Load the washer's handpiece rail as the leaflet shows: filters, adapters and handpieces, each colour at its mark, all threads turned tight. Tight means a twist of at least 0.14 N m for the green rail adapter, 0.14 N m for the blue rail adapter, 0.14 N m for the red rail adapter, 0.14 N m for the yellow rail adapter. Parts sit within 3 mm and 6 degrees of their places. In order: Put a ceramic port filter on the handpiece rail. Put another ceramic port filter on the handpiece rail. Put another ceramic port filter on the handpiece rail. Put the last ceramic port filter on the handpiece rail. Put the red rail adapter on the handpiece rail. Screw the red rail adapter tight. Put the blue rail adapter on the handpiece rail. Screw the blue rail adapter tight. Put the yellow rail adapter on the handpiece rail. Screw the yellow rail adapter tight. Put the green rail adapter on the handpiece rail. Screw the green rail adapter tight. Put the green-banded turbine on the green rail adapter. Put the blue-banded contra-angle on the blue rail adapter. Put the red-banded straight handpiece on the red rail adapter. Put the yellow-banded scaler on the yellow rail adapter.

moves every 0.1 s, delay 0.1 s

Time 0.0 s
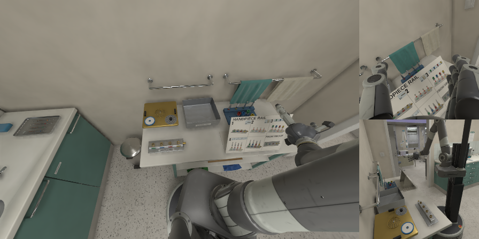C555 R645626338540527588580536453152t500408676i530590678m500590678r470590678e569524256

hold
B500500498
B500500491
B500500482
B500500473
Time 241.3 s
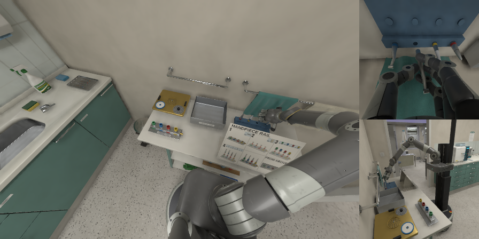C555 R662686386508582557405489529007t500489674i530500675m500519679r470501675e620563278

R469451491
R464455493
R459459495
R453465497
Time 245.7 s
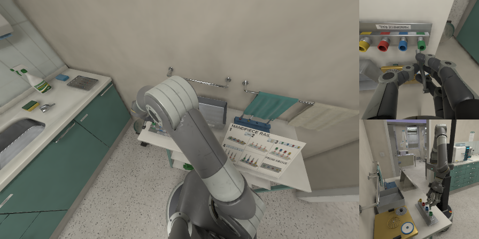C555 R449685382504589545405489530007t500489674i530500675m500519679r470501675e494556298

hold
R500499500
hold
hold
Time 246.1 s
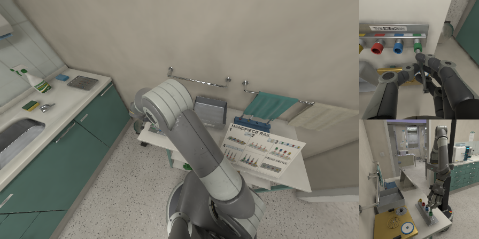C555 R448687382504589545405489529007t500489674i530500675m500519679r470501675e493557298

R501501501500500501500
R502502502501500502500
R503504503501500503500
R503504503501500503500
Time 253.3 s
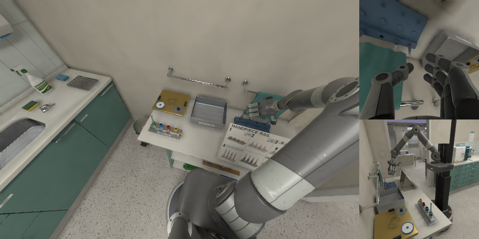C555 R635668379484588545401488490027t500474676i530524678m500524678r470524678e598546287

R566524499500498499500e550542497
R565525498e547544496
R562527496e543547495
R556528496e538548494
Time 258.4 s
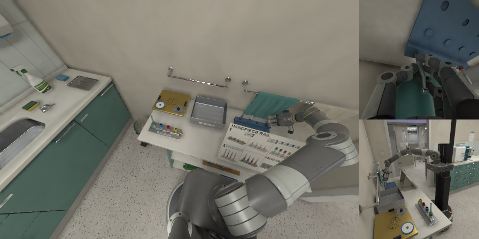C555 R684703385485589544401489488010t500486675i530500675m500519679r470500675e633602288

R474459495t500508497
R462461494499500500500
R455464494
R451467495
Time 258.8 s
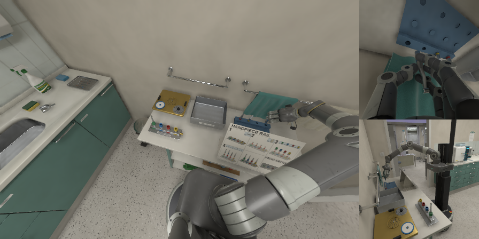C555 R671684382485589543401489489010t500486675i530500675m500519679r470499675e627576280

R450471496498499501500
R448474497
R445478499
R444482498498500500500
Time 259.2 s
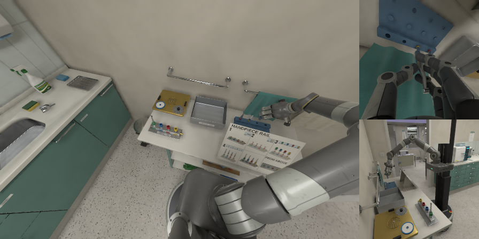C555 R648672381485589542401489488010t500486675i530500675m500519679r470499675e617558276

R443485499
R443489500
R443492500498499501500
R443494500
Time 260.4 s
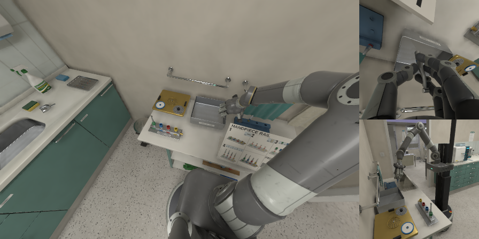C555 R572667380485592537401488488010t500486675i530500675m500519679r470499675e579535284

R443506499499500500500e469495512
R443506499499500500500e468497513
R443507499498500500500e468499513
R445507498e470500512
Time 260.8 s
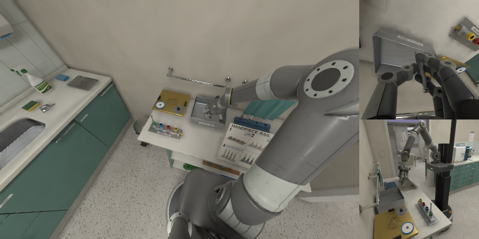C555 R547670379485593535401488488010t500486675i530500675m500519679r470499675e565533289

R445507499e474502513
R444508499499499500500e477504514
R445508499e475506514
R447509498499500500500e470506512
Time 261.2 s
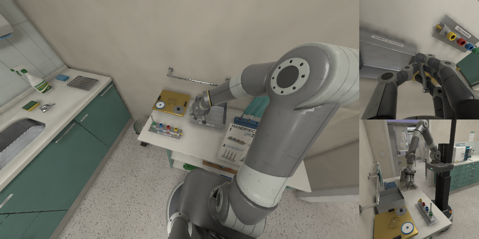C555 R522673379485593533401488488010t500486675i530500675m500519679r470499675e553535295

R447508498e465506511
R444509498499500500500e462507510
R443510498e461509510
R444510499e460511508
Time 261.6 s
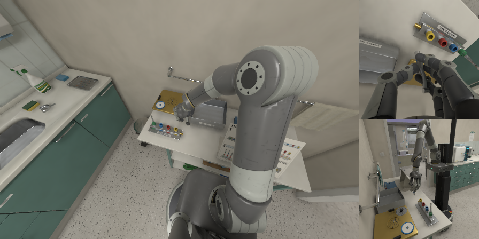C555 R498678378485594531401488488010t500486675i530500675m500519679r470499675e537538300

R446510498500500500500e461512507
R448511498e463513506
R454510499500500500500e468513504
R461509499e473513503
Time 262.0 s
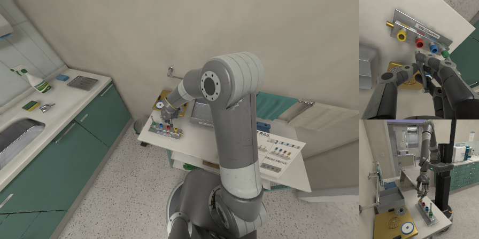C555 R475683377486594531401489488010t500487675i530500675m500519679r470499675e521544303

R472508501
R482509503
R491507503
hold
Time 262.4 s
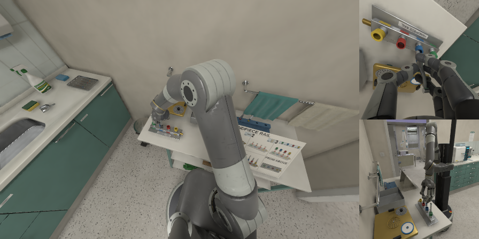C555 R463687378486594531401489488010t500487675i530500675m500519679r470499675e514548305

hold
hold
hold
R500500501500500501500
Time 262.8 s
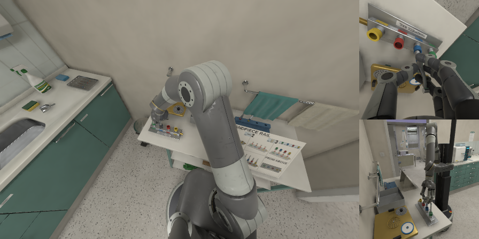C555 R463687378486594531401489488010t500487675i530500675m500519679r470499675e514548305

R500501502500500503500
R500503503500500504500
R501504503500500504500
R502504502500500503500
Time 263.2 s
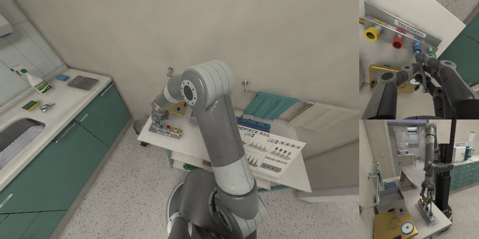C555 R463688379482593531402485488010t500487675i530500675m500519679r470499675e517549307

R501504501501500502500
R500504500502501501500
R500504497504501500500
R501504496505501500500
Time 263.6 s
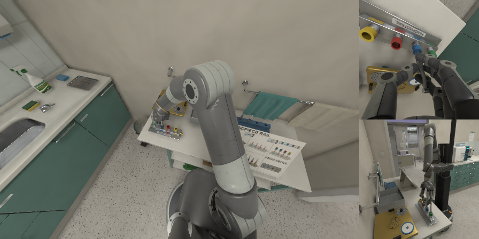C555 R463690380480592533402482489010t500487675i530500675m500519679r470499675e515549306

R501504495505501501500
R501504496505501501500
R500504496505501500500
R500504496505501500500
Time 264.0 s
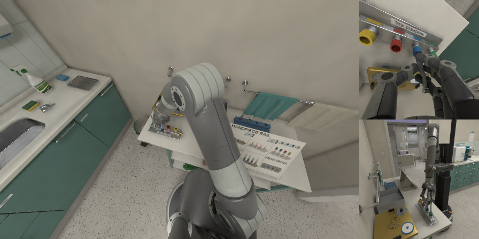C555 R464692378479589540402482489010t500487675i530499675m500519679r470499675e506549300

R500505497
R501505499502500500500
R501504500
R500502500
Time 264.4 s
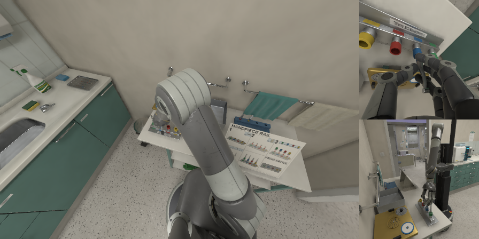C555 R464694377479587544402483489010t500487675i530499675m500519679r470499675e501551298

hold
hold
hold
R500500499t500506497m500491497
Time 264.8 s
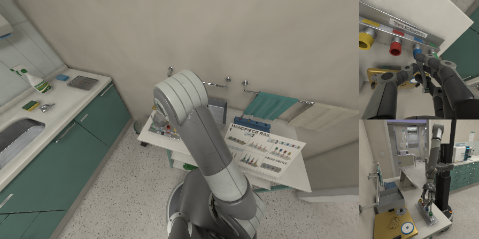C555 R464694377479587544402483489010t500487675i530500675m500519679r470499675e501551298

R500501500t500502499m500496499
R500501500t500499500i500501500m500501500r500501500
Rt500498500i500502500m500502500r500502500
Rt500497500i500504500m500503500r500504500
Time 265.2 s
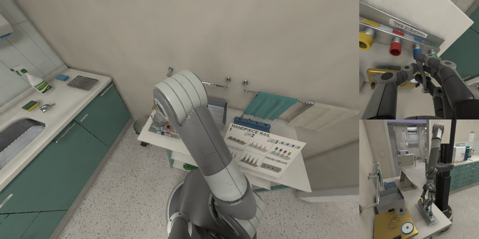C555 R464694377479587544402483489012t500485675i530500675m500521680r470500675e500551298

R499499499t500496500i500505500m500504500r500505500
R499490494t500487500i500518501m500509499r500518501
R499480489t500488501i500519502m500505499r500519502
R500469484t500492501i500517502m500500499r500517502
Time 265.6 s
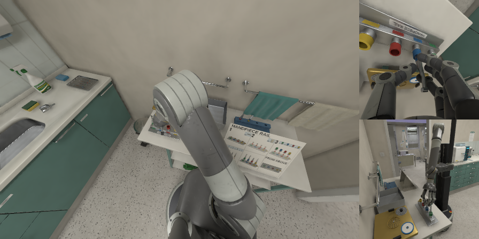C555 R463692375479587544402483489025t500478675i530510676m500527679r470510676e502548294

R502463481t500498501r500510502
R510457480i500505501m500497499
R519455481
R530459487
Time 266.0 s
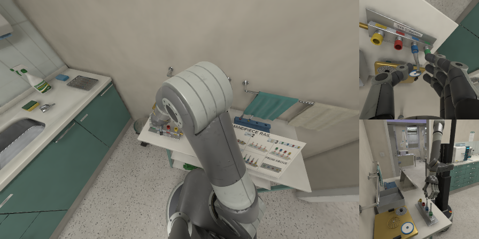C555 R465677368479587544402482488029t500473676i530523677m500525678r470523678e509538285

R536465494m500499500
R536472499
R534479502
R533482503
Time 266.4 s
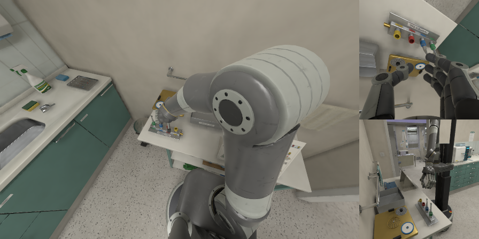C555 R479661365479587545402482488027t500474676i530524678m500524678r470523678e528528277

R532484504
R532486506
R532488507
R533488507
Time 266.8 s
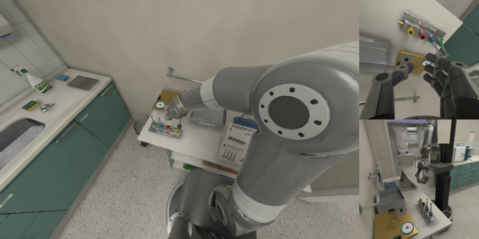C555 R495654367479587544402483488027t500474676i530524678m500524678r470523678e542525272

R536489508
R538490509
R542490511
R548491514
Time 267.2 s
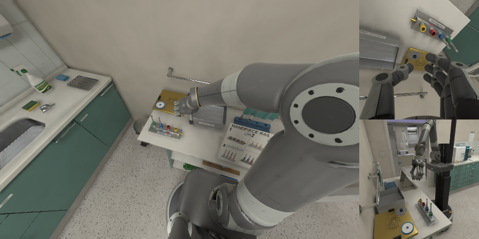C555 R511649370479587544402482489027t500474676i530524678m500524678r470523678e549524268

R554493516
R556496516
R556499516e515503509
R556501516e517504512
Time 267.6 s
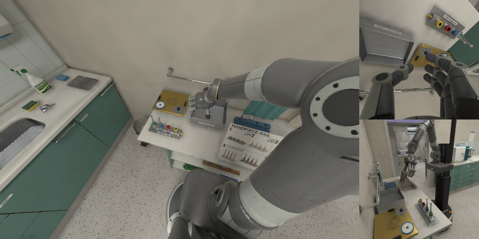C555 R534646377479587544402482489027t500474676i530524678m500524678r470523678e556525270

R554505515
R556508515
R555511515
R554514514
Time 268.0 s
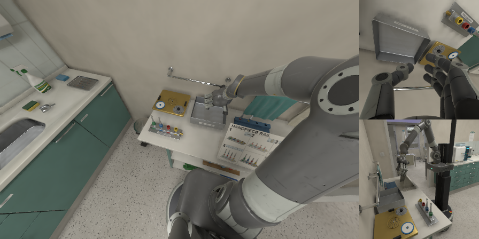C555 R559649384479587544402482488027t500474676i530524678m500524678r470523678e567529277

R554517512
R554519510500501500500
R552522509501504499500
R550525508502508498500
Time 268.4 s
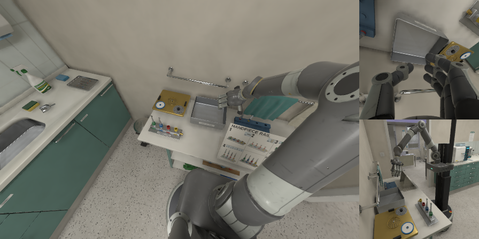C555 R582657389479587544402482489027t500474676i530524678m500524678r470523678e581536284

R548527506503511498500
R548529505504513498500
R547532503504514497500
R545534502504514497500
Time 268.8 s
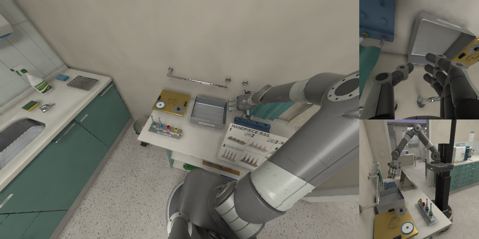C555 R604669392489586550401484505027t500474676i530524678m500524678r470523678e593544288

R542534500504514497500
R539535499503513497500
R534534499502511497500
R528530499502508498500
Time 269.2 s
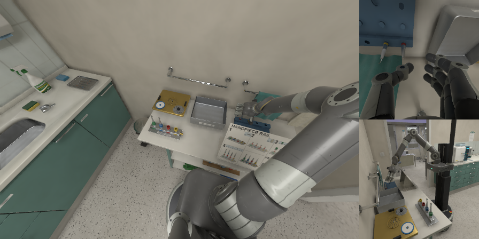C555 R621683393501584554403487521027t500474676i530524678m500524678r470523678e602552291

R521525500502506498500
R513520503
R506514505
R501506503500500500500
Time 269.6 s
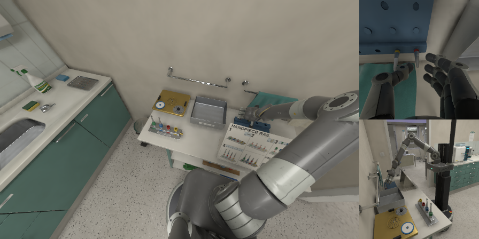C555 R631696393507583555405489529027t500474676i530524678m500524678r470523678e610562294

hold
hold
R500500500
R501504503t500502500r500499500
